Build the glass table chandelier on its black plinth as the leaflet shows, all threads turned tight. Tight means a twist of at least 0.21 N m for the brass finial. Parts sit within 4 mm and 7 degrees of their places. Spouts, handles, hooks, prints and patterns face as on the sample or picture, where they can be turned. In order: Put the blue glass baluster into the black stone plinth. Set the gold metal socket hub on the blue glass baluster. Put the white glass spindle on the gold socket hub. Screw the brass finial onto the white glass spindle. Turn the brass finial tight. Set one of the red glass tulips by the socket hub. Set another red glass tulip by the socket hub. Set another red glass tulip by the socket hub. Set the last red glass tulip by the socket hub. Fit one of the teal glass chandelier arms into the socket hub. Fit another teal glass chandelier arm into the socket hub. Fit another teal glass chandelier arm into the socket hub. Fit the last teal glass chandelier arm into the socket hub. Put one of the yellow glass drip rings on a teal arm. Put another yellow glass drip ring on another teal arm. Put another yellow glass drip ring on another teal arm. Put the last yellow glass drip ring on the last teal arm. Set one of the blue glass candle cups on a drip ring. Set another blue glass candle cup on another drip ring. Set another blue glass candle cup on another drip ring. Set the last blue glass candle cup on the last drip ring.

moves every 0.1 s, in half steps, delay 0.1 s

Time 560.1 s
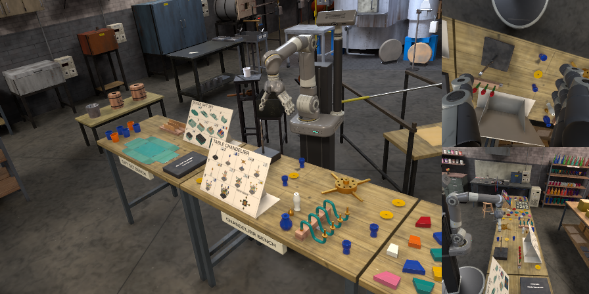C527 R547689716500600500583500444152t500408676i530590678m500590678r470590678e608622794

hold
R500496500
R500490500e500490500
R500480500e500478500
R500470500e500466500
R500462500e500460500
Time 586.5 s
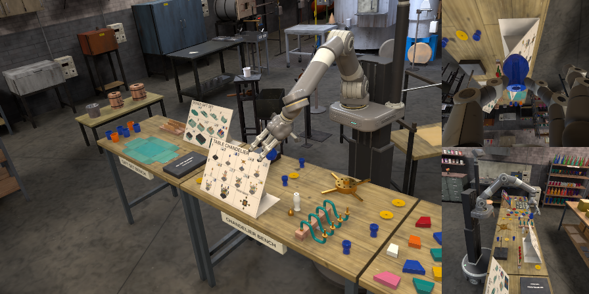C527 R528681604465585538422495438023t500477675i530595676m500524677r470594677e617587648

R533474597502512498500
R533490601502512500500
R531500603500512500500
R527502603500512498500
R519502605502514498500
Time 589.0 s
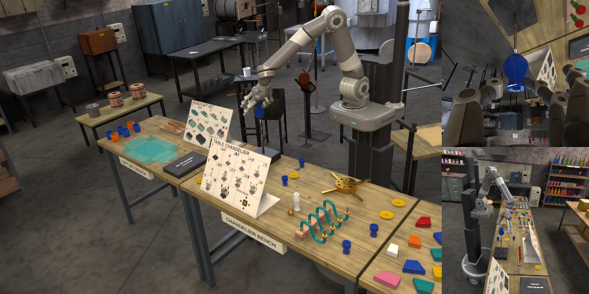C527 R526686725485585551402496478023t500477675i530595676m500524677r470594677e619573685

hold
hold
hold
R502506498500500502500
R502514496
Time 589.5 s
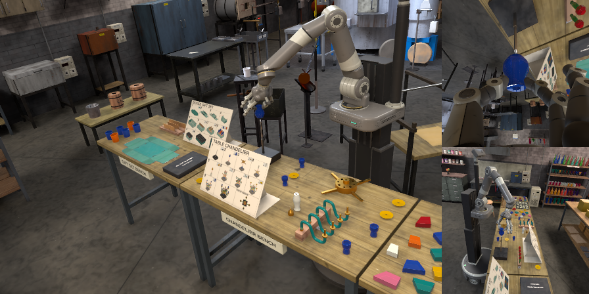C527 R526686725485585551402496479023t500477675i530595676m500524677r470594677e618573685

R502526496
R500540498
R500548500
R500548500
R502548500
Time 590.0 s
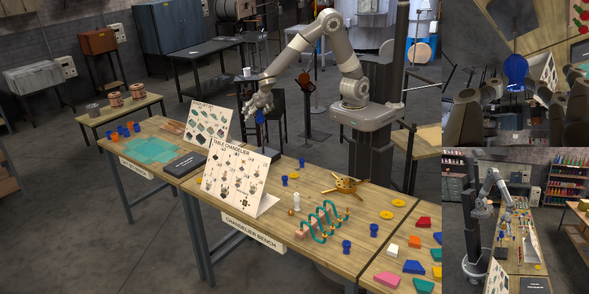C527 R526696724485585551402496479023t500477675i530595676m500524677r470594677e614575682

R502548500
R502550500
R500550500
R500548500
R502544500
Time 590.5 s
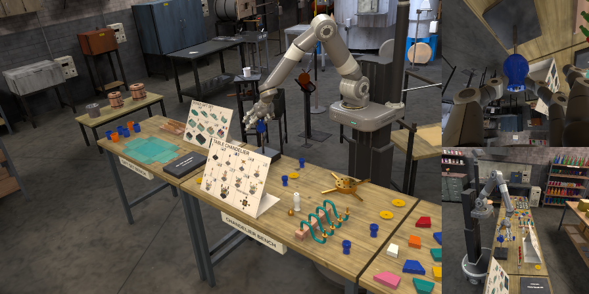C527 R526711724485585551402496479023t500477675i530595676m500524677r470594677e605580677

R502534498
R500522498
R500510500
hold
hold
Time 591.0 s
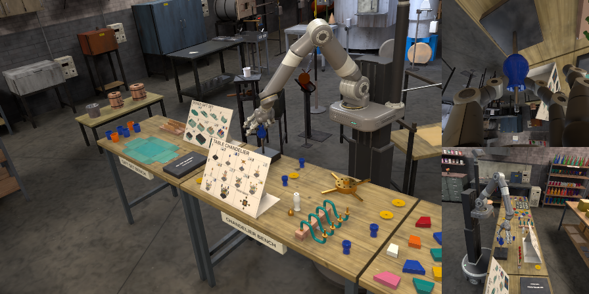C527 R526718724485585551402496479023t500477675i530595676m500524677r470594677e599584674

hold
hold
R500502500498500500500
R500504502
R500506502
R500508500
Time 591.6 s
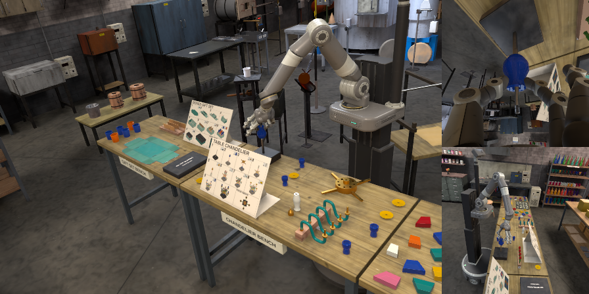C527 R526719725485585550402495479023t500477675i530595676m500524677r470594677e599584675

R500510498
R500508500
R500508500
R502508500
R502508500
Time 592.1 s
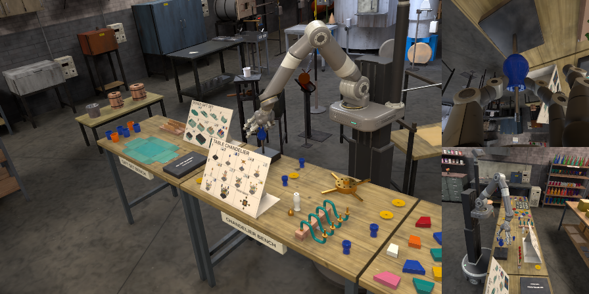C527 R526722724485585550402495479023t500477675i530595676m500524677r470594677e597586674

R500506500
R500506500
R500504500
R500504500
hold
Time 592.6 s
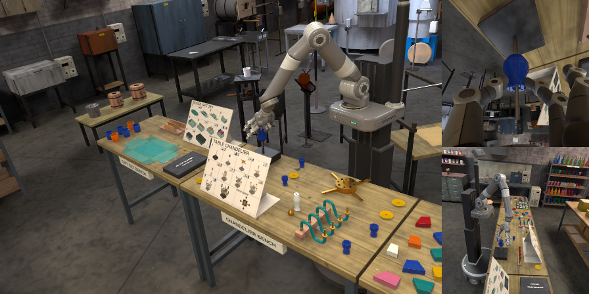C527 R526724725485585550402495479023t500477675i530595676m500524677r470594677e595587673

R500500498
hold
hold
hold
R502510502
R502522502
